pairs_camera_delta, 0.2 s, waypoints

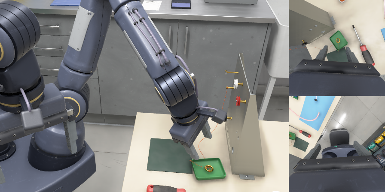R -176 104 543, -1 82 58, -84 31 -45, 110. L 147 127 862, 37 66 65, -55 72 -42, 60. Camera 717, 0 -82 -58

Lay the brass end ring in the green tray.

R: position x=+0 y=+0 z=+0 rotation rx=+0.0 ry=+0.1 rz=-0.1 | L: position x=-7 y=-16 z=-13 rotation rx=-0.3 ry=-0.4 rz=+0.0 grip=+2
